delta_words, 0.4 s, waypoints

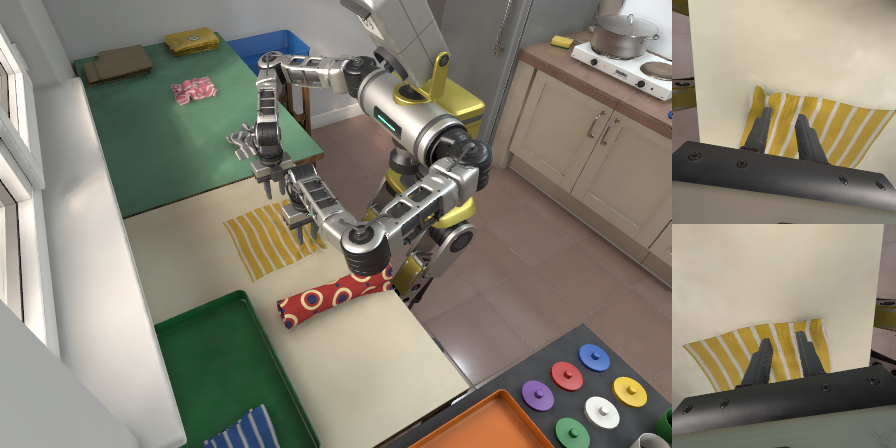R -180 865 972, 0 100 0, 87 0 48, 32. L -76 865 792, 0 100 -1, -87 0 -49, 32. Base. Camera 919, 0 72 70, 100 0 0

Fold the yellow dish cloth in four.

R left 63 up 3 near 31 tipaway 0 L left 59 up 3 near 37 tipaway 0 B500500500
